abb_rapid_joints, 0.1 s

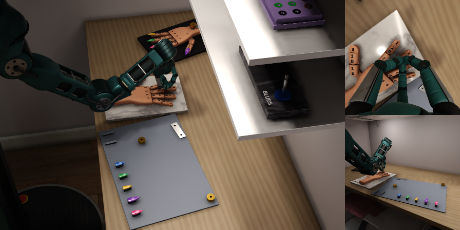R joints -14 38 86 45 -114 93, 562 195 58, 23 9 -97, 47 -88 3, 0, tips 0 -8 154, 7 4 154, -7 4 154. Torso joints 559. Base. Camera 336 -1238 1389, 12 69 -72, 99 -16 0
MoveAbsJ [-13.6,38.2,85.9,44.9,-113.9,92.8], vmax, fine, tool0;
g_MoveTo 0.0;
Set_thumb [0.0,-7.6,153.6];
Set_index [7.1,4.1,153.9];
Set_middle [-7.3,4.2,153.6];
Set_torso [558.7];
Set_base [0.0,0.0,0.0];

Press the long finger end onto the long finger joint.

MoveAbsJ [-13.5,37.7,85.4,44.7,-113.3,92.0], vmax, fine, tool0;
Set_thumb [0.0,-1.7,150.5];
Set_index [-0.9,0.1,149.9];
Set_middle [-1.7,0.4,149.5];
Set_base [0.2,0.0,0.0];
